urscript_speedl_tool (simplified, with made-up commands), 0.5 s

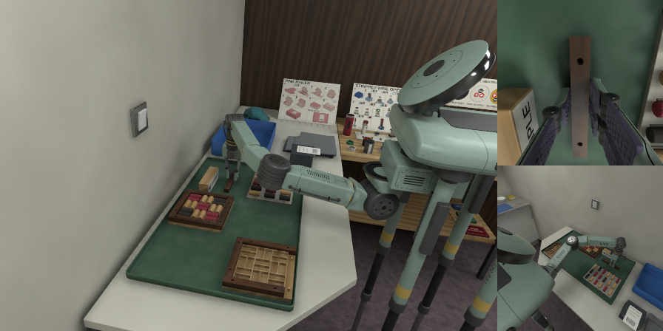R -27 708 1256, 0 100 0, 98 0 -19, 21. Base. Camera 741, 3 46 89, 100 -6 0

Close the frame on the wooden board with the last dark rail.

speedl(in_tool([0.000, 0.000, -0.059, 0.00, 0.00, 0.00]), a=5)
rq_move(222)
set_base([0.000, 0.000, 0.000])
